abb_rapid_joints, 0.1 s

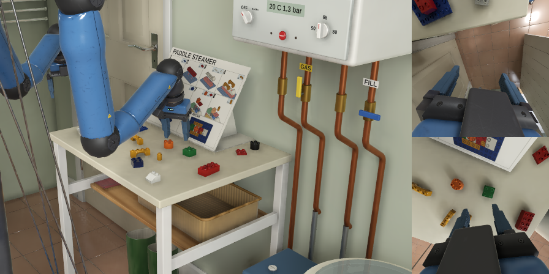R joints -1 1 118 4 -103 -14, 475 -191 82, 25 8 -96, 29 -96 0, 53. L joints 20 21 96 1 -112 -145, 536 376 105, 8 1 -100, -81 59 -6, 94. Torso joints 678. Base. Camera -801 -1161 677, 78 52 -35, 56 -82 2
T_ROB_R: MoveAbsJ [-1.3,0.7,117.6,4.2,-103.4,-14.1], vmax, fine, tool0;
T_ROB_R: g_MoveTo 53.5;
T_ROB_L: MoveAbsJ [19.8,21.0,95.8,1.0,-112.1,-145.3], vmax, fine, tool0;
T_ROB_L: g_MoveTo 94.0;
Set_torso [678.4];
Set_base [0.0,0.0,0.0];

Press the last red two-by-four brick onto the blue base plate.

T_ROB_R: MoveAbsJ [6.8,-3.0,121.7,2.9,-102.8,-11.8], vmax, fine, tool0;
T_ROB_L: MoveAbsJ [19.8,21.0,95.8,0.9,-112.1,-145.3], vmax, fine, tool0;
Set_base [0.1,0.0,0.0];
